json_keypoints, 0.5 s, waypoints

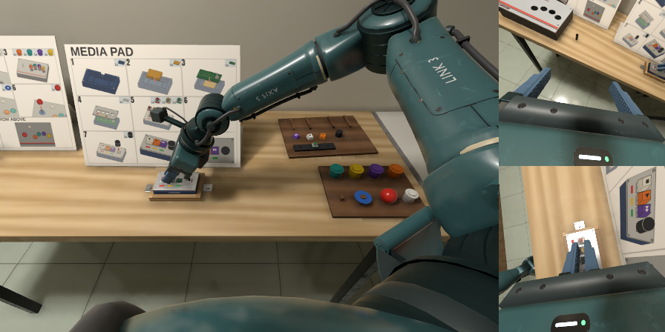R 524 -57 48, 29 52 -80, 88 -48 0, 11. L 415 377 208, 74 -19 -64, -25 -97 -1, 110. Base. Head -29 45. Camera 100 -39 459, 62 -34 -71, -48 -88 0
{"right": {"points": [488.9, -118.8, 144.8, 510.4, -49.2, 48.3, 537.1, -64.0, 48.4]}, "left": {"points": [326.0, 400.0, 284.9, 398.8, 314.4, 207.6, 431.8, 440.1, 208.6]}, "base": [0.0, 0.0, 0.000], "head": [-0.504, 0.786]}

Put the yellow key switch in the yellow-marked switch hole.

{"right": {"points": [488.8, -119.2, 143.4, 503.7, -45.8, 47.0, 543.6, -67.8, 47.1]}, "left": {"points": [326.0, 400.1, 284.9, 398.8, 314.4, 207.6, 431.7, 440.2, 208.5]}}
